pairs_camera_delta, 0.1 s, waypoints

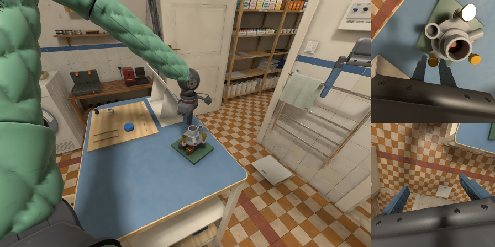R 404 -58 344, 0 81 58, -77 -37 52, 110. L 12 -1 693, 0 81 59, -47 52 -71, 27. Base. Head 26 36. Camera 1371, 0 -81 -59

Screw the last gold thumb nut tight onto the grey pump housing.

R: position x=+0 y=+0 z=+0 rotation rx=+0.0 ry=-0.2 rz=-0.2 | L: position x=+0 y=+0 z=-1 rotation rx=+0.0 ry=-6.7 rz=-5.1 grip=-15 | base forward=+0 left=+0 turn_left=+0.0 | head pan=+0.5 tilt=+0.0
